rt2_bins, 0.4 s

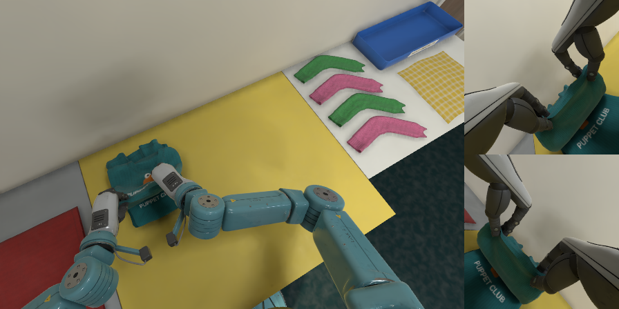R 542 -60 134, 38 9 -92, 90 20 39, 4, tips 15 31 125, 18 50 125, 4 50 125. L 545 63 134, 38 -9 -92, -89 21 -39, 2, tips 15 -36 126, 22 -52 126, 4 -53 126. Base. Camera 304 -127 722, 33 -20 -92, -51 -86 0

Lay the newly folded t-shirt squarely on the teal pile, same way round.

0 116 129 111 127 132 128 255 128 128 128 128 128 128 128 128 128 116 128 112 128 132 128 255 128 128 128 128 128 128 128 128 128 128 128 128
